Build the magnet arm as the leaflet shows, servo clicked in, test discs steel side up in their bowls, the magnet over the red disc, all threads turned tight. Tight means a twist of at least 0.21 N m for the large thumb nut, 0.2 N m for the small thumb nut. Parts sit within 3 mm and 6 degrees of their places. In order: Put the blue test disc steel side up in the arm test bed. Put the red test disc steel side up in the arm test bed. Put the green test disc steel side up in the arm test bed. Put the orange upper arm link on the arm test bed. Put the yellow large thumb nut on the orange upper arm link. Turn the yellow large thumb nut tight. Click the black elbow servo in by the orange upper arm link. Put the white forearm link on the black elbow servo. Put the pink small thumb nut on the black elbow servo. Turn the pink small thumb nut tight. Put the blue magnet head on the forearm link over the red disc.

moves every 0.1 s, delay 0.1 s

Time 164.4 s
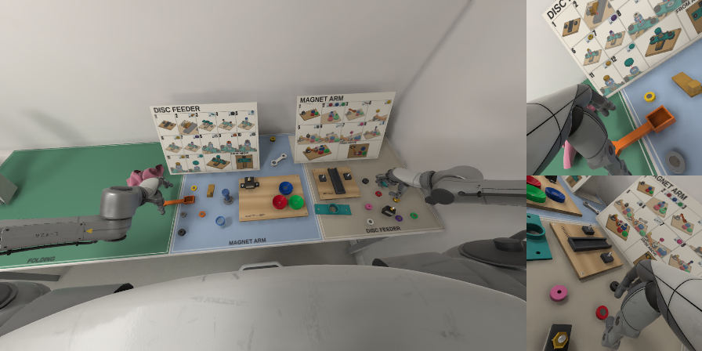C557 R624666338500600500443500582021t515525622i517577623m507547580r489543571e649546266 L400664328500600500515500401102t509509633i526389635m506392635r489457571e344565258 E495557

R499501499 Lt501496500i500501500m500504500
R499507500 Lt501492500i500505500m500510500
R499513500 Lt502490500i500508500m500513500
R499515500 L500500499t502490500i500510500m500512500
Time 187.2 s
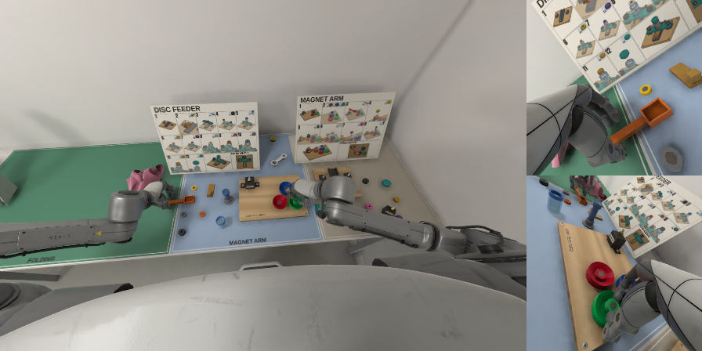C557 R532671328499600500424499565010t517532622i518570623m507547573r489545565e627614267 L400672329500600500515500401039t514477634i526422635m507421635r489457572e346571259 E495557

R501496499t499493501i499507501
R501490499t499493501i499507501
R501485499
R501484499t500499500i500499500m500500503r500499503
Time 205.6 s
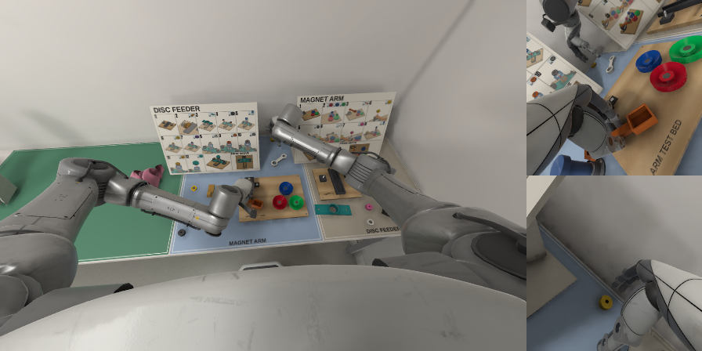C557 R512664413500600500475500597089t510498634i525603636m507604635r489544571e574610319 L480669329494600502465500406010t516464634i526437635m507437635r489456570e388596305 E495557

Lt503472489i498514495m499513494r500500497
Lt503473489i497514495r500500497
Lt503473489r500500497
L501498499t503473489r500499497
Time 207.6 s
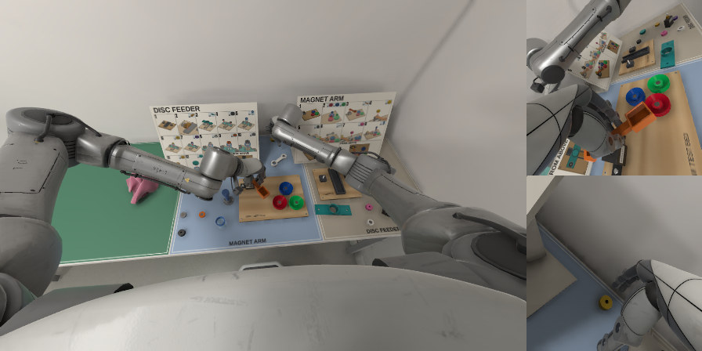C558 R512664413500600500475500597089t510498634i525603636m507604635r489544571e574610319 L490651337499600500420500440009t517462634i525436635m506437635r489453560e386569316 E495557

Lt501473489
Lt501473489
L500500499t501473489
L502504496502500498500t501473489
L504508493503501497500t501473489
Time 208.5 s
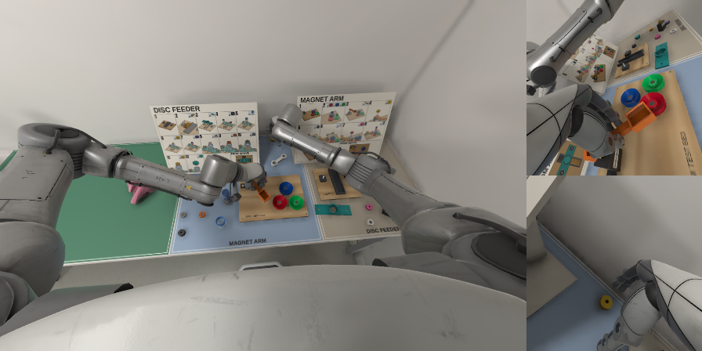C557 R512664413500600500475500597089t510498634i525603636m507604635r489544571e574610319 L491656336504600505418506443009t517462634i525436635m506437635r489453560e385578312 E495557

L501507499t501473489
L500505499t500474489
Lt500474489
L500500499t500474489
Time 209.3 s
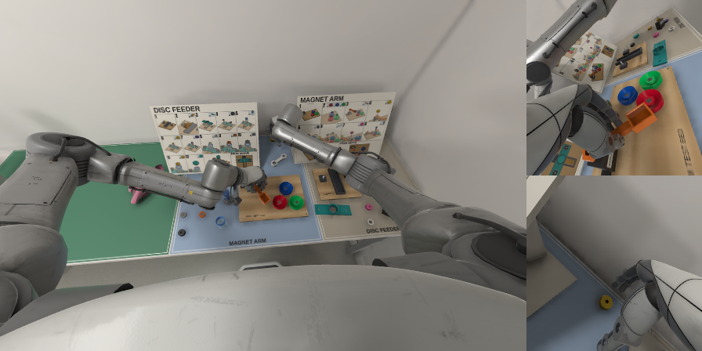C557 R512664413500600500475500597089t510498634i525603636m507604635r489544571e574610319 L491659335505600506418507444009t517462634i525436635m506437635r489453560e385581311 E495557

L501504500500498500500t500474489
L501504500500497500500t500474489
L501504500t500474489i497515494
Lt500474489
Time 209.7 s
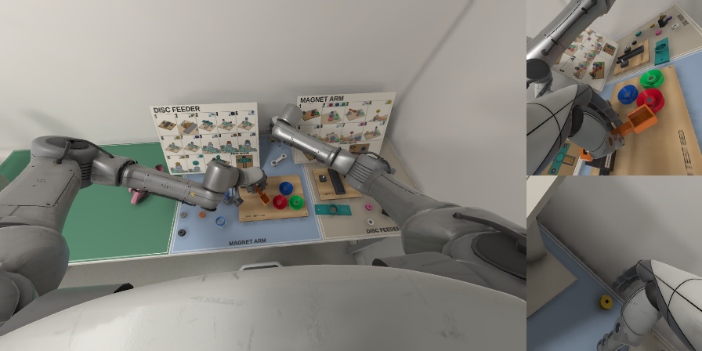C557 R512664413500600500475500597089t510498634i525603636m507604635r489544571e574610319 L492660335504600506419507441009t517462634i525436635m506437635r489453560e385583310 E495557

Lt499474489m500512495
Lt499474489i498515494
Lt499474489
Lt499474489
L499497499498500498500t499474489
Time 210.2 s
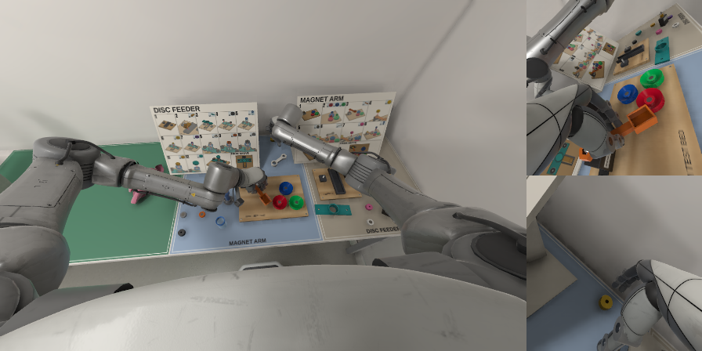C557 R512664413500600500475500597089t510498634i525603636m507604635r489544571e574610319 L492661336504600506419507441009t517462634i525436635m507437635r489453560e386584310 E495557

L499494500495501497500t499474489
L499492500493503496500t499474489
L499492500491504496500t499474489
L499493500491503496500t499474489
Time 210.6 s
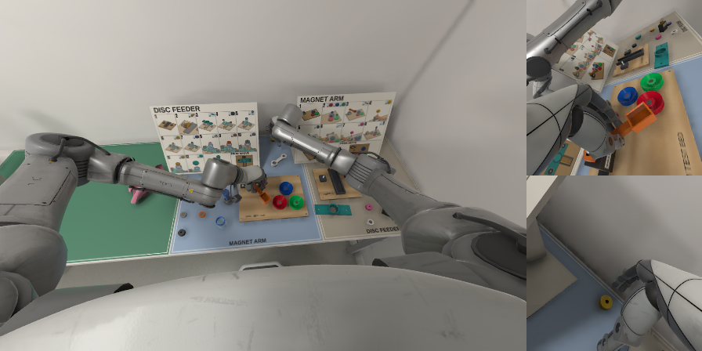C557 R512664413500600500475500597089t510498634i525603636m507604635r489544571e574610319 L492659335508600500419506442009t516462634i525437635m507437635r489453560e384580311 E495557

L499493500493502496500t499474489
L499495499496502497500t499473489
Lt499473489
Lt499474489
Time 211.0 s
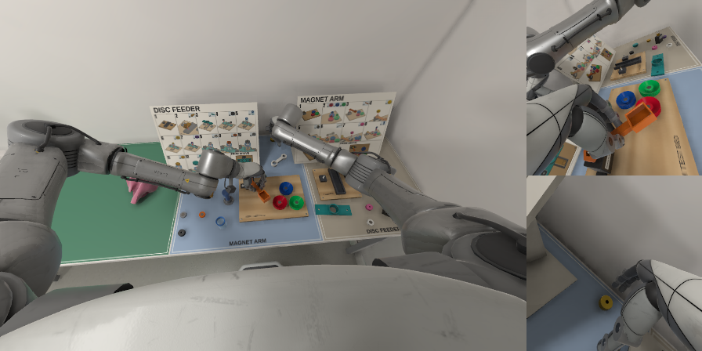C558 R513664413500600500475500597089t510498634i525603636m507604635r489544571e574610319 L491657335513599489417505445009t516462634i525437635m507437635r489453560e383574312 E495557

Lt498474489
Lt498474489
L502501498502500502500t498473489
L502503497505500503500t498473489
L501504497506500503500t498473489e503507500
L501504497506499503500t498473489
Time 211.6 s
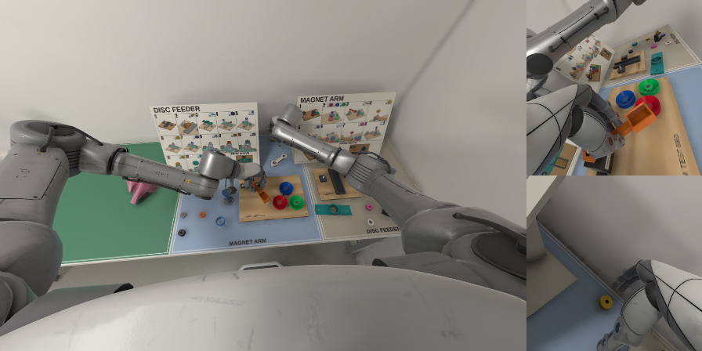C558 R513664413500600500475500597089t510498634i525603636m507604635r489544571e574610319 L491658335511599492416505445009t516462634i525437635m507437635r489453560e384575312 E495557

L501504498504499502500t498474489
L500504499502500501500t498474489
L500503499t498474489
L500503499501500500500t498474489
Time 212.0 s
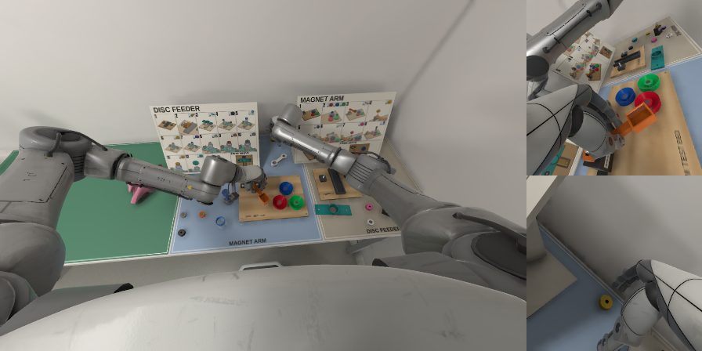C558 R513664413500600500475500597089t510498634i525603636m507604635r489544571e574610319 L491660335508600498417506445009t516462634i525437635m507437635r489453560e385578312 E495557

L500502499t498474489
L500501499t498474489
Lt498474489
Lt498474489
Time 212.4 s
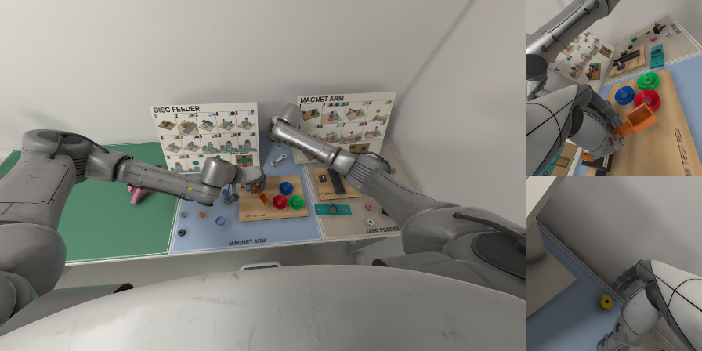C557 R512664413500600500475500597089t510498634i525603636m507604635r489544571e574610319 L491661335508600499417506445009t516462634i525437635m507437635r489453560e384580311 E495557

L500500499t498474489
Lt497474489
Lt497474489
L501500500500498500500t497474489
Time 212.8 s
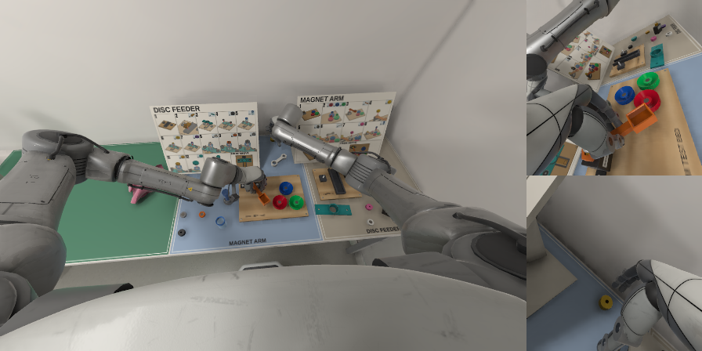C557 R512664413500600500475500597089t510498634i525603636m507604635r489544571e574610319 L491661335508600499417506445009t516462634i525437635m507437635r489453560e384580311 E495557

L502500500500497500500t497474489
L501500500500498500500t497474489
Lt497474489i498514495
Lt497474489
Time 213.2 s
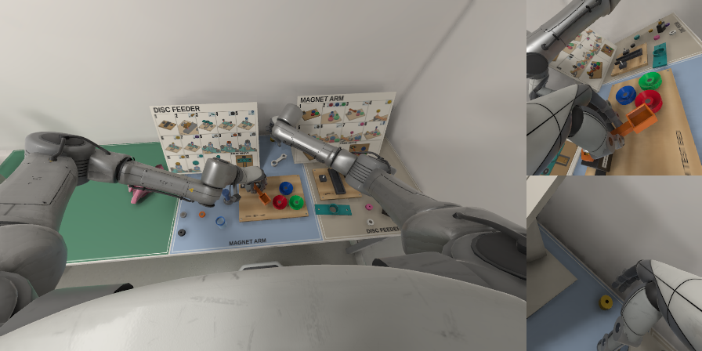C557 R512664413500600500475500597089t510498634i525603636m507604635r489544571e574610319 L491661335508600499418506443009t516462634i525437635m507437635r489453560e385581311 E495557

Lt497474489
Lt497480492i498511496m499509496
Lt499493498i499504499m500503499
Lt500501500i500499500m500499500
hold
Li500499500m500499500
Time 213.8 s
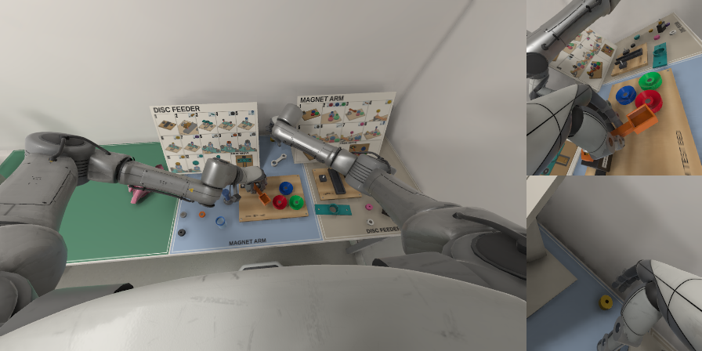C557 R512664413500600500475500597089t510498634i525603636m507604635r489544571e574610319 L491661336508600499418506443012t516464634i525436636m507436635r489453560e385581311 E495557

Lt500500499i500499500m500499500
Lt500502500i500497500m500497500
Lt499506500i500493500m500493500r500501503
Lt498510500i500491500m500490500r500503506
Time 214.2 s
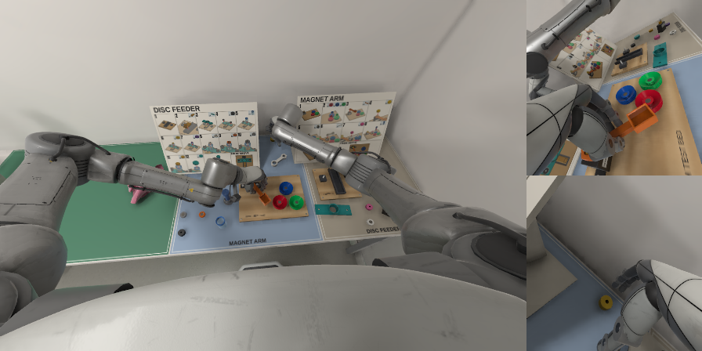C557 R512664413500600500475500597089t510498634i525603636m507604635r489544571e574610319 L491661335508600499418506443016t516466634i525433636m507434635r489453560e385581311 E495557

Lt498511500i500489500m500489500r500503507
Lt499508500i500492500m500492500r500502507
Lm500495500r500501505
hold
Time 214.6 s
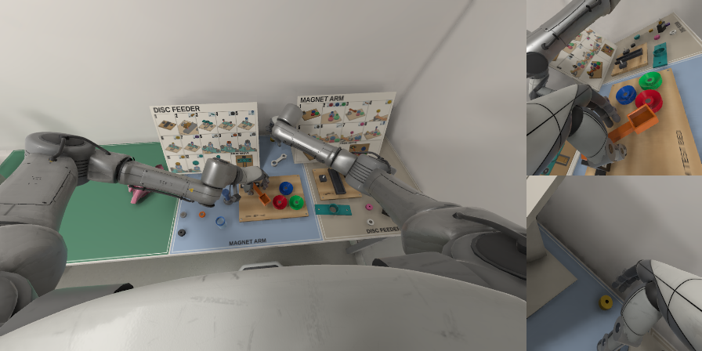C557 R512664413500600500475500597089t510498634i525603636m507604635r489544571e574610319 L491661335508600499418506443039t514477634i525421636m507422635r489457569e385581311 E495557

Lr500500502
R500500499 L501498499
R500507499 L501494499
R501513498 L500489499
R501514498 L499483499
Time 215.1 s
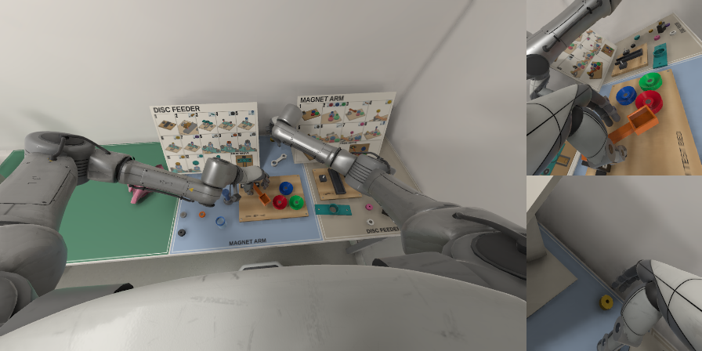C557 R512666413500600500475500597089t510498634i525603636m507604635r489544571e574611319 L492660335508600499418506443041t514478634i525421636m507420635r489457571e385580311 E495557

R500512499 L497479500
R500509499 L488477503500500501500
R500506499 L477478506
R500503499 L466484510500500502500
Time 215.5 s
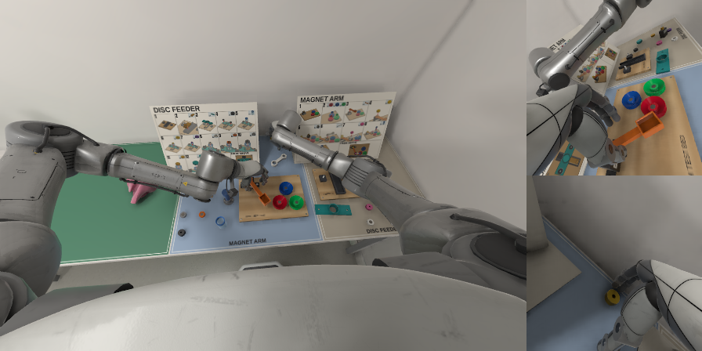C558 R512672413500600500475500597089t510498634i525603636m507604635r489544571e572613318 L489652336508600499418506442041t514478634i525421636m507420635r489457571e382573312 E495557

L457491513e476468487
L453495516500500501500e477469485
L452497516500500502500
L453496515
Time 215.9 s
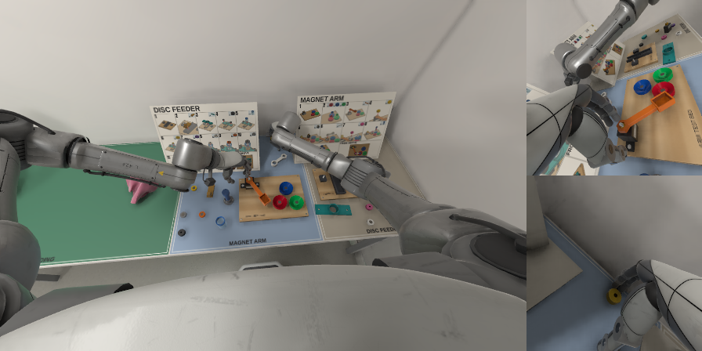C557 R513673413500600500475500597089t510498634i525603636m507604635r489544571e572613317 L471647342506600500418505443041t514478634i525421636m507420635r489457571e371560306 E495557

L454493515500500502500
L454491515
L454490515500500502500
L455490515
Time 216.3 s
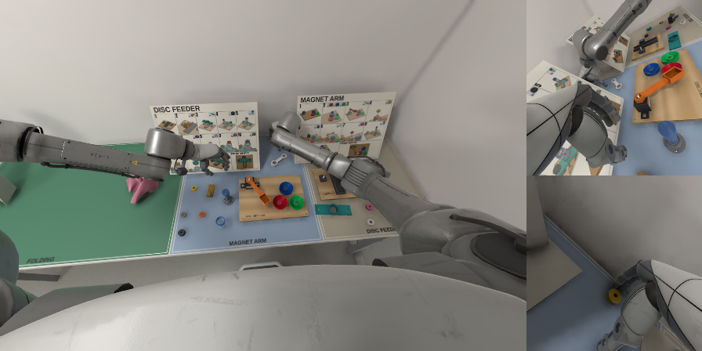C557 R513673413500600500475500597089t510498634i525603636m507604635r489544571e572613317 L451645349504600500418503443041t514478634i525421636m507420635r489457571e364547298 E495557

L457490514500500502500
L463493512
L472497509500499502500
L483504505
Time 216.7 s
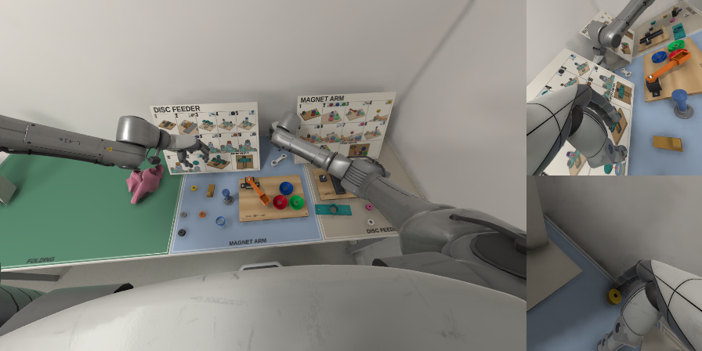C557 R513673413501600500475500597089t510498634i525603636m507604635r489544571e572613317 L432641356502600500418502443041t514478634i525421636m507420635r489457571e363534295 E495557

L493509502
L499508500
hold
hold
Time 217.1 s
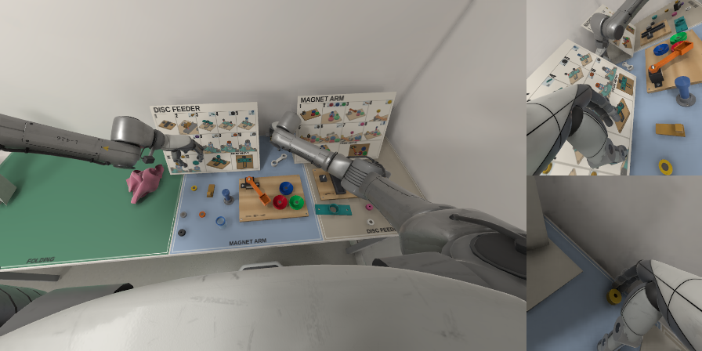C558 R513673413501600500475500597089t510498634i525603636m507604635r489544571e572613317 L426644358501600500418501442041t514478634i525421636m507420635r489457571e363534295 E495557

hold
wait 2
R502499499 L502499499
hold
hold
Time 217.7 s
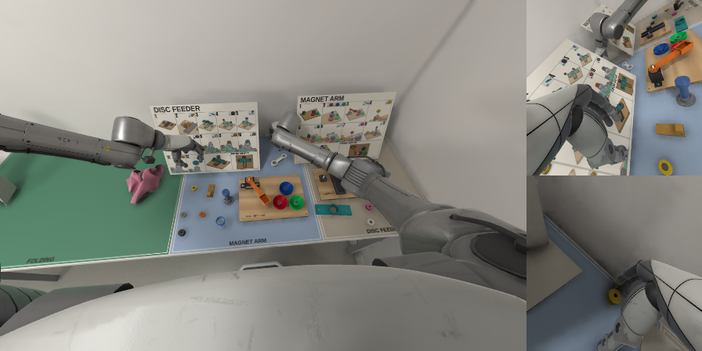C557 R513673413501600500475500597089t510498634i525603636m507604635r489544571e572613317 L427644358501600500418501442041t514478634i525421636m507420635r489457571e363534295 E495557

hold
Rt500501500i500497500m500497500
Rt500503500i500496500m500495500
Ri500496500
Rt500502500i500496500m500495500
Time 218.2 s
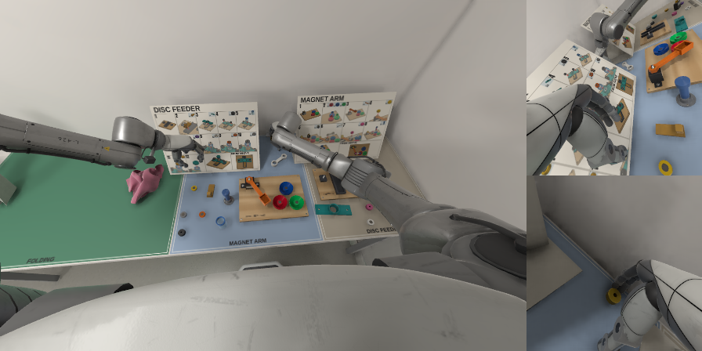C557 R513673413501600500475500597084t510500634i525600636m507601635r489544571e572613317 L427644358501600500418501442041t514478634i525421636m507420635r489457571e363534295 E495557

Rt500502500i500496500m500495500
Rt500502500i500496500m500495500
Rt500502500i500496500m500495500
Rt500502500i500496500m500495500
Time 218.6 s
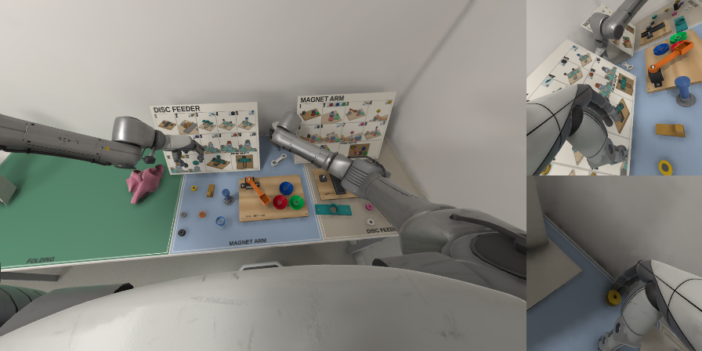C557 R513673413501600500475500597076t511503634i525596636m507595635r489544571e572613317 L427644358501600500418501442041t514478634i525421636m507420635r489457571e363534295 E495557

Rt500502500i500496500m500495500
Ri500495500m500495500
Rt500502500i500495500m500495500
Rt500502500i500495500m500495500
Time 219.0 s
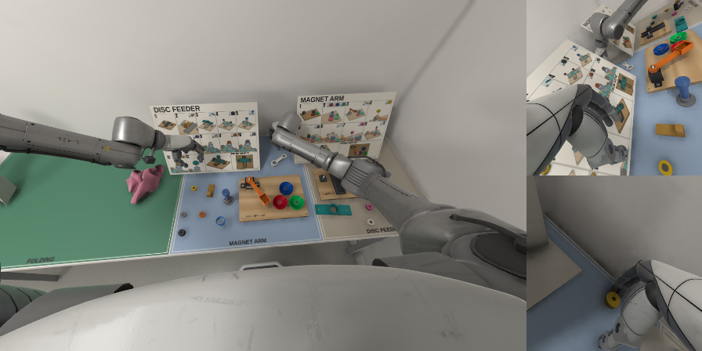C557 R513673413501600500475500597068t511505634i525590636m507589635r489544571e572613317 L427644358501600500418501442041t514478634i525421636m507420635r489457571e363534295 E495557

Rt500502500i500495500m500495500
Rt500502500i500495500m500495500
Rt500503500i500495500m500495500
Ri500495500m500495500
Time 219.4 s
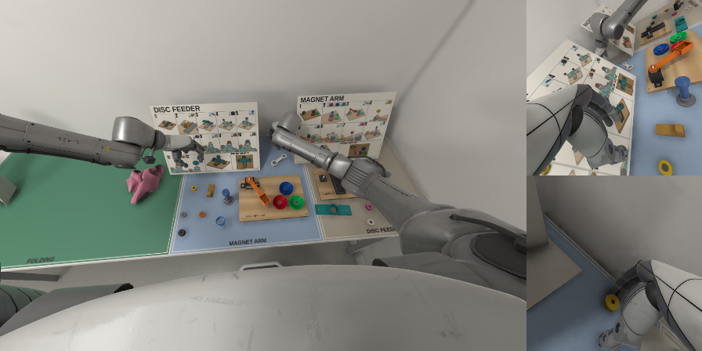C557 R513673413501600500475500597060t511507634i525584636m507582636r489544571e572613317 L427644358501600500418501442041t514478634i525421636m507420635r489457571e363534295 E495557

Rt501503500i500495500m500495500
Rt501503500i500495500m500495500
Rt501504500i500495500m500495500
Rt501505500i500495500m500495500
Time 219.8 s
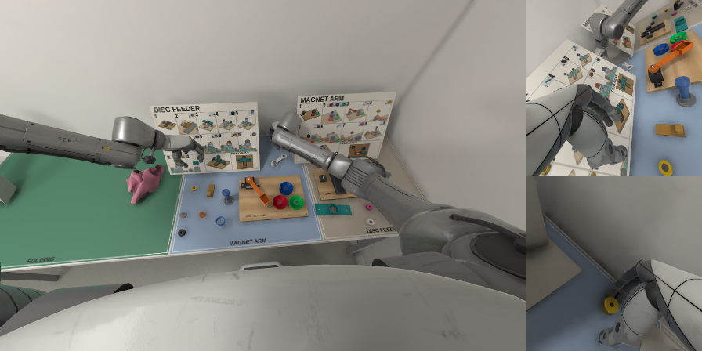C557 R513673413501600500475500597050t512511634i525578636m507576636r489544571e572613317 L427644358501600500418501442041t514478634i525421636m507420635r489457571e363534295 E495557

Rt501505500i500494500m500495500
Rt501506500i500494500m500495500
Rt501506500i500494500m500494500
Rt501507500i500494500m500494500
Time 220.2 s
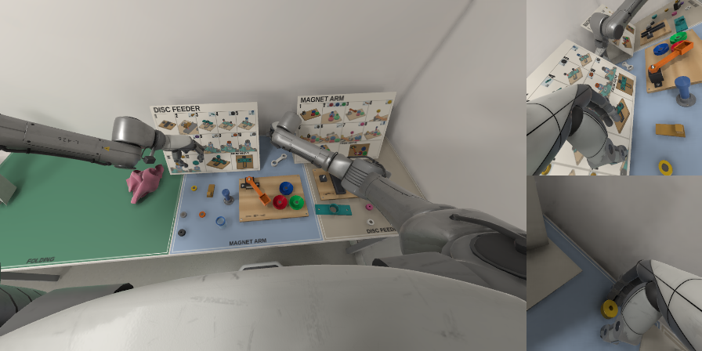C557 R513673413501600500475500597037t513517634i525571636m507570636r489544571e572613317 L427644358501600500418501442041t514478634i525421636m507420635r489457571e363534295 E495557

Rt501507500i500494500m500494500
Rt501507500i500494500m500494500
Rt501506500i500494500m500494500
Rt500503499i500498499m500499499
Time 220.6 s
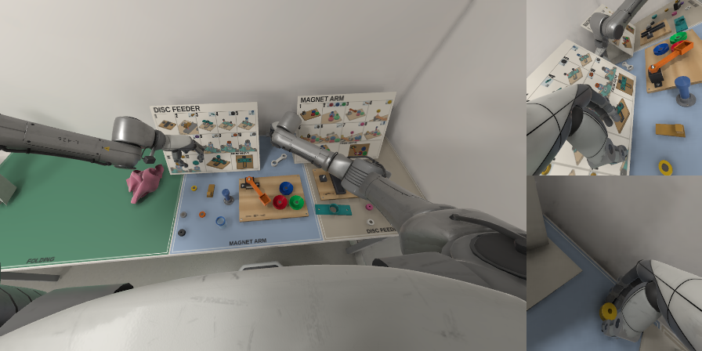C557 R513673413501600500475500597025t514523635i526565636m507563636r489544571e572613317 L427644358501600500418501442041t514478634i525421636m507420635r489457571e363534295 E495557

Rt501510498i499496498m500497498r500500499
Rt502517496i499494497m499494496r500500497
Rt502520495i498491497m499492496
Rt502519496r500500497
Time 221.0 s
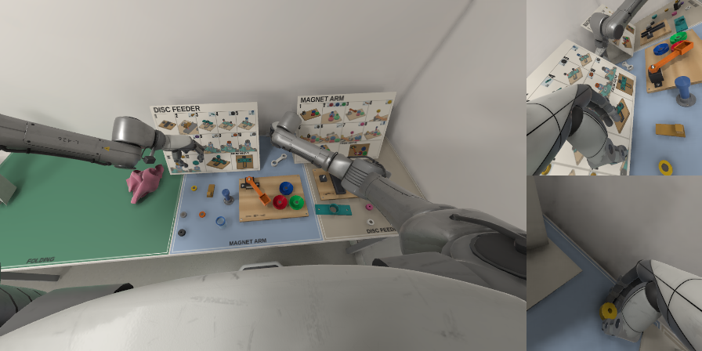C557 R513673413501600500475500597022t514525634i526564636m507563635r489544569e572613317 L427644358501600500418500442041t514478634i525421636m507420635r489457571e363534295 E495557

R501500499t501518496i498489497m500492497r500500497
R501501499t501518496r500500497
Rt501518496i498489496r500500497
R501501498t501518496r500501497
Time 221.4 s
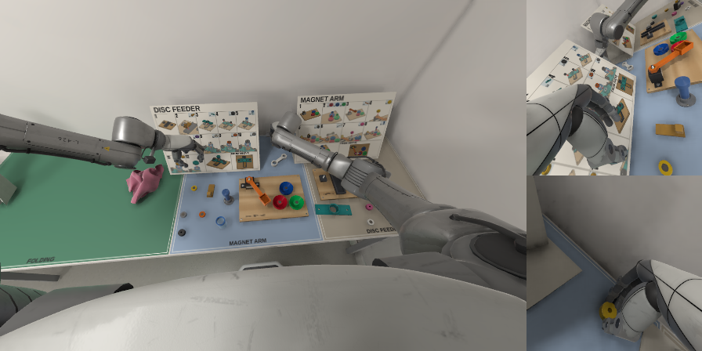C557 R513673413500600500475500597021t515526634i526564636m507562635r489544565e572613317 L427644358501600500418501442041t514478634i525421636m507420635r489457571e363534295 E495557

Rt501518496r500501497
Rt501519496r500501497
Rt501519496r500501498
Rt501519496r500501498
